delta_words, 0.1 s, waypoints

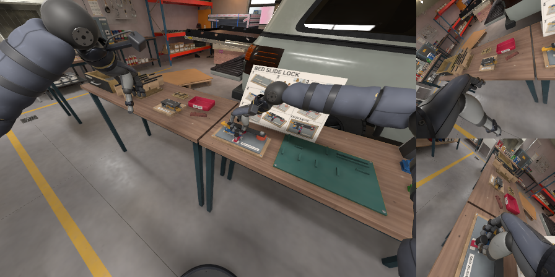R 130 374 486, 0 100 0, -72 0 69, 17, tips 16 30 124, 23 62 125, 6 63 125, -10 43 56, -22 42 51. L -235 205 426, 0 100 0, 6 0 -100, 96, tips 15 12 123, 21 -106 124, 4 -106 125, -13 -107 122, -28 -104 102. Base. Camera 453, 0 66 76, 100 0 0

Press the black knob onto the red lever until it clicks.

R down 2 near 1 tipaway 1 ccw 1 close 14t501516495i499491497m500492496r500499500l501498501 L right 0 B500500500
